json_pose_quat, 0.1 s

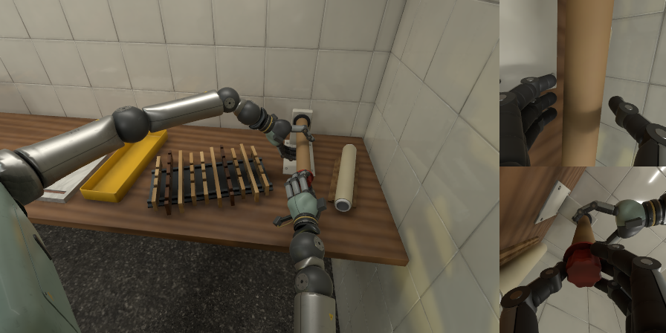R 727 -46 119, 78 62 -1, -40 52 76, 33, tips 0 -25 145, 23 18 146, 0 26 147, -23 18 145. L 876 77 121, 64 -50 -58, 37 -47 80, 63, tips 0 41 145, 23 -39 147, 0 -39 147, -23 -39 147. Base. Camera 206 -361 630, 55 57 -61, 73 -69 0
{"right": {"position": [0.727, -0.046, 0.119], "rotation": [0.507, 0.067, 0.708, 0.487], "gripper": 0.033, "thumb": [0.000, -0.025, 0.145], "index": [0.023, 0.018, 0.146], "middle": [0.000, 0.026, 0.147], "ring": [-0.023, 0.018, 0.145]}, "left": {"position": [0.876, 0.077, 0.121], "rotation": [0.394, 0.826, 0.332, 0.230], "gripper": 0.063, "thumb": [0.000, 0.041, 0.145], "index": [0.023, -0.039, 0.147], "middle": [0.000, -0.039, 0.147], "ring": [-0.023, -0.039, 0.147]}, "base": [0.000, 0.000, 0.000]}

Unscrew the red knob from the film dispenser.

{"right": {"position": [0.726, -0.046, 0.121], "rotation": [0.615, -0.118, 0.701, 0.342], "gripper": 0.018, "thumb": [0.000, -0.018, 0.143], "middle": [0.000, 0.019, 0.146], "ring": [-0.023, 0.019, 0.145]}, "left": {"position": [0.876, 0.077, 0.122], "thumb": [0.000, 0.042, 0.145], "index": [0.023, -0.040, 0.147], "middle": [0.000, -0.040, 0.147], "ring": [-0.023, -0.040, 0.147]}}
